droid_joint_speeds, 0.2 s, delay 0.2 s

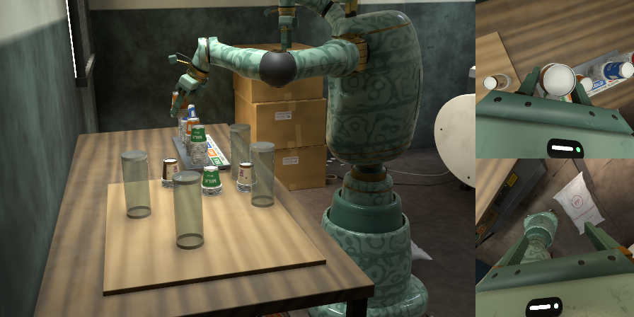R joints 146 63 -103 126 -100 125 -160, 350 -263 327, 0 0 -100, 0 -100 0, 110. L joints 98 65 -84 106 96 -83 62, 584 337 192, 50 -4 -86, -10 -100 -1, 56. Torso joints 273. Base. Camera 22 1720 519, 25 -92 -31, -97 -26 -2

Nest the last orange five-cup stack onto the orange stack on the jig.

[0.00, 0.00, 0.00, 0.00, 0.00, 0.00, 0.01, 0.00, -0.07, -0.19, 0.04, 0.09, -0.03, 0.08, -0.12, 0.52, -0.001, 0.000, 0.000, 0.00]
